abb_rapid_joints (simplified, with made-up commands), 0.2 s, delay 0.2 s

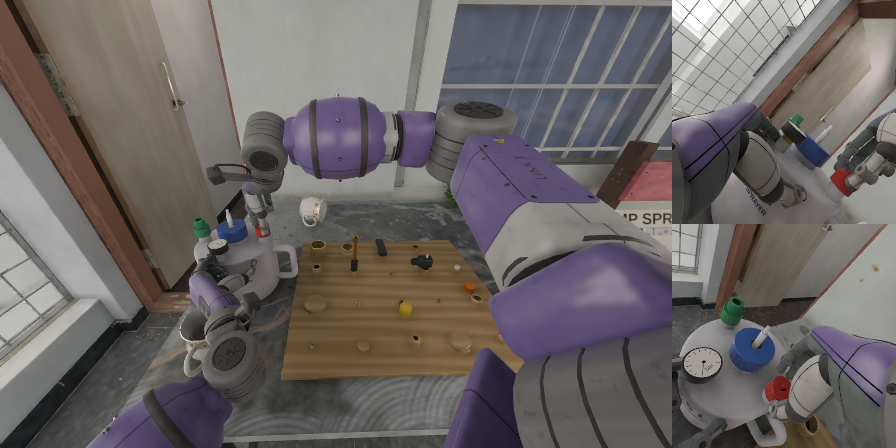R joints 150 57 -111 101 69 -71 67, 607 -285 176, 0 -1 -100, 95 -31 0, 38, tips 15 21 124, 24 74 126, 6 74 125, -10 40 66. L joints 85 3 -80 90 -39 -65 160, 593 -201 132, 60 -79 -12, -79 -57 -21, 41, tips 18 -8 124, 15 -86 125, 6 -44 74, -10 -40 66. Torso joints 288. Base. Head -48 31. Camera 181 -67 444, 58 -64 -51, -74 -67 0
T_ROB_R: MoveAbsJ [149.7,56.5,-110.8,101.4,69.3,-70.8,66.5], v10, fine, tool0;
T_ROB_R: g_MoveTo 38.1;
T_ROB_R: Set_thumb [15.0,20.6,123.9];
T_ROB_R: Set_index [24.0,73.5,125.6];
T_ROB_R: Set_middle [5.9,73.8,125.3];
T_ROB_R: Set_ring [-10.0,40.1,65.9];
T_ROB_L: MoveAbsJ [85.2,2.7,-80.3,90.5,-39.0,-65.4,160.2], v10, fine, tool0;
T_ROB_L: g_MoveTo 41.2;
T_ROB_L: Set_thumb [17.7,-8.3,124.3];
T_ROB_L: Set_index [15.1,-85.6,125.4];
T_ROB_L: Set_middle [6.0,-43.6,74.2];
T_ROB_L: Set_ring [-10.2,-40.3,65.7];
Set_torso [288.4];
Set_base [0.0,0.0,0.0];
Set_head [-48.0,30.7];

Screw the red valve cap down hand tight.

T_ROB_R: MoveAbsJ [149.9,59.9,-110.6,99.8,76.0,-61.9,47.2], v80, fine, tool0;
T_ROB_R: g_MoveTo 38.2;
T_ROB_R: Set_thumb [15.1,20.3,124.0];
T_ROB_R: Set_index [23.9,74.2,125.6];
T_ROB_R: Set_middle [5.9,74.1,125.2];
T_ROB_R: Set_ring [-10.0,40.2,65.8];
T_ROB_L: MoveAbsJ [85.2,2.6,-80.2,90.4,-38.5,-65.6,160.0], v20, fine, tool0;
T_ROB_L: g_MoveTo 38.2;
T_ROB_L: Set_thumb [17.9,-10.3,124.3];
T_ROB_L: Set_index [12.4,-82.9,124.9];
T_ROB_L: Set_middle [6.0,-43.6,74.3];
T_ROB_L: Set_ring [-10.2,-40.2,65.8];
Set_torso [286.7];
Set_base [0.0,-0.1,0.0];
Set_head [-47.9,30.7];
